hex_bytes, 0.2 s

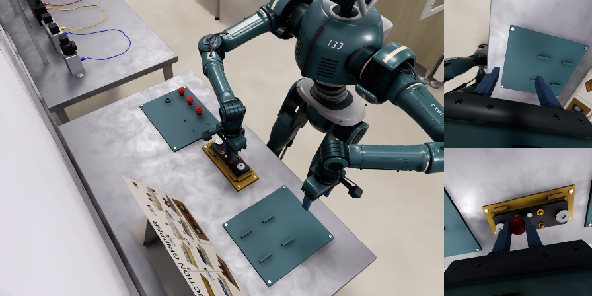R 31 941 721, 0 100 -1, -56 1 83, 26. L 273 868 502, 0 100 0, -82 0 -57, 69. Base. Camera 1035, 0 78 62, 100 0 0

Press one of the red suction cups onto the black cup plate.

8007FC818800800800DC4800800800800800800600800800800
